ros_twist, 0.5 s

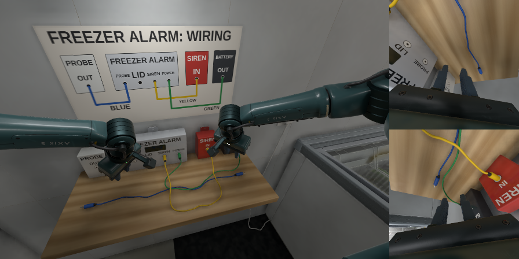R 507 -257 100, 28 -29 -91, 76 65 3, 28. L 499 139 100, 31 27 -91, -77 63 -8, 28. Base. Camera 116 -20 496, 81 -19 -56, -22 -97 0

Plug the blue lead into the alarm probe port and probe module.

right_twist: {linear: {x: -0.032, y: -0.053, z: -0.040}, angular: {x: -0.01, y: 0.02, z: -0.65}}
right_gripper: {position: 0.028}
left_twist: {linear: {x: -0.033, y: 0.106, z: -0.046}, angular: {x: 0.04, y: 0.06, z: 0.67}}
left_gripper: {position: 0.028}
cmd_vel: {linear: {x: 0.000, y: 0.000}, angular: {z: 0.000}}
